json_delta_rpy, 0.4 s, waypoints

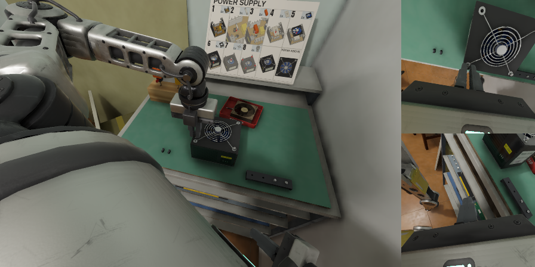R 231 -13 29, 17 76 -63, 86 20 47, 0. L 303 275 136, 0 0 -100, 49 -87 0, 8. Base. Head 44 51. Camera 95 53 506, 45 44 -78, 69 -72 0

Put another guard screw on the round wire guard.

{"left": {"position": {"x": -2.2, "y": -2.1, "z": -8.4}, "grip": 0.00}, "base": {"forward": -0.1, "left": 0.1, "turn_left": 0.0}, "head": {"pan": -0.1, "tilt": -0.1}}
